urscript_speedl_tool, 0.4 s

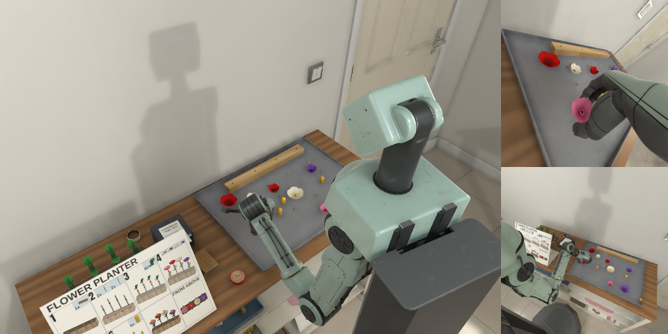R 16 1155 956, 0 100 0, 30 0 95, 52, tips 19 20 148, 31 91 150, 8 91 149, -13 50 73. Base. Camera 1215, -1 67 74, 100 1 0

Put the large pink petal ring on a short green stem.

speedl(in_tool([0.000, 0.000, -0.008, 0.00, 0.00, 0.00]), a=5)
rq_move(148)
set_thumb([0.000, 0.000, 0.000])
set_index([0.000, 0.000, 0.000])
set_middle([0.000, 0.000, 0.000])
set_ring([0.000, 0.000, 0.000])
set_base([0.000, 0.000, 0.000])
